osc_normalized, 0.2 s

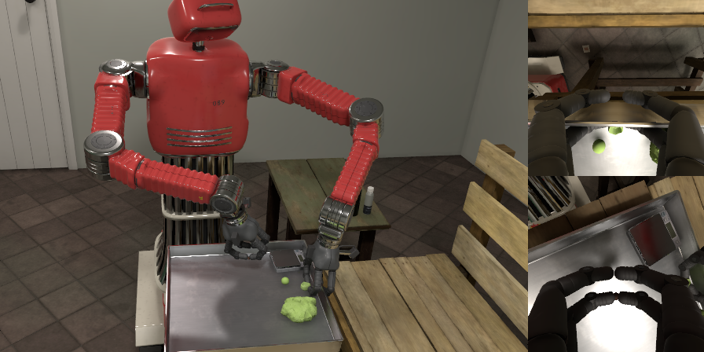R 521 108 61, -21 32 -92, 44 87 21, 0, tips 18 -10 129, 18 6 128, -18 10 130, -18 -10 129. L 616 267 1, 0 -14 -99, 100 -3 1, 14, tips 18 15 131, 18 -15 131, -18 -15 131, -18 15 131. Camera 1619 -112 869, -87 19 -45, 19 98 5

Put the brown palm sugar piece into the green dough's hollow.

[0.080, 0.093, 0.049, 0.169, 0.135, -0.228, 1.00, 0.000, 0.000, 0.000, 0.000, 0.000, 0.000, 0.000, 0.000, 0.000, 0.000, 0.000, 0.000, 0.000, 0.000, 0.000, 0.000, 0.000, 0.000, 0.78, 0.000, 0.000, 0.000, 0.000, 0.000, 0.000, 0.000, 0.000, 0.000, 0.000, 0.000, 0.000]
